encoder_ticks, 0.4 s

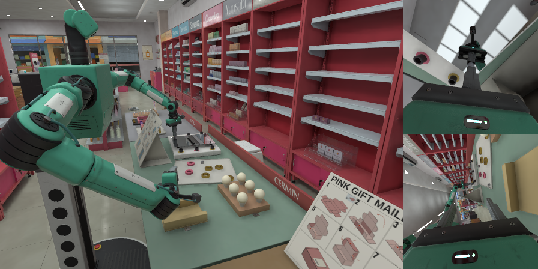R joints 56 86 -100 104 3 56 -46, 411 -352 182, 22 96 -16, 1 -16 -99, 74. L joints 90 78 -122 99 83 -58 -33, 469 535 80, 2 2 -100, -84 -54 -2, 0. Torso joints 754. Base. Camera 370 -1176 618, 17 94 -30, 98 -18 -2
2685,3024,914,3234,2084,2687,1521,74,3071,2936,659,3177,2990,1391,1668,0,754,0,0,2048

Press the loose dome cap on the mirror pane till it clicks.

2685,3028,915,3237,2083,2688,1521,74,3099,2961,695,3231,2987,1328,1698,15,753,0,0,2047
